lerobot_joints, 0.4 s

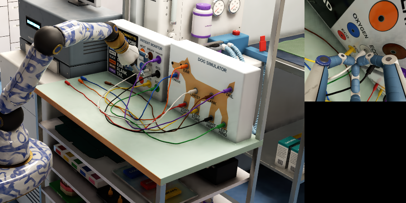R joints 62 28 80 99 -53 43 99, 634 -19 117, 65 -3 -76, 34 -88 33, 6, tips 0 -10 134, 10 6 131, -9 6 134. Torso joints 369. Base. Camera -543 -1580 842, 57 72 -40, 80 -60 5
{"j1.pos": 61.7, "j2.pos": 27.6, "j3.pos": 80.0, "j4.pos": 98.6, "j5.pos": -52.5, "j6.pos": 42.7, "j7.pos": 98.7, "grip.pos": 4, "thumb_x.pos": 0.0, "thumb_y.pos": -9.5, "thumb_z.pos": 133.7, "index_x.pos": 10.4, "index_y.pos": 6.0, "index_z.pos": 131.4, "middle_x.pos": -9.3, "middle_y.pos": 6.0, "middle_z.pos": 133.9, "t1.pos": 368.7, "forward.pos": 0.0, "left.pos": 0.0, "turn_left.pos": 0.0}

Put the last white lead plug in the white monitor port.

{"j1.pos": 60.8, "j2.pos": 29.1, "j3.pos": 80.4, "j4.pos": 97.7, "j5.pos": -54.6, "j6.pos": 43.9, "j7.pos": 99.9, "grip.pos": 0, "thumb_x.pos": 0.0, "thumb_y.pos": -6.5, "thumb_z.pos": 131.8, "index_x.pos": 10.7, "index_y.pos": 6.1, "index_z.pos": 131.6, "middle_x.pos": -5.6, "middle_y.pos": 2.9, "middle_z.pos": 131.1, "t1.pos": 369.4, "forward.pos": 0.3, "left.pos": 0.0, "turn_left.pos": 0.0}
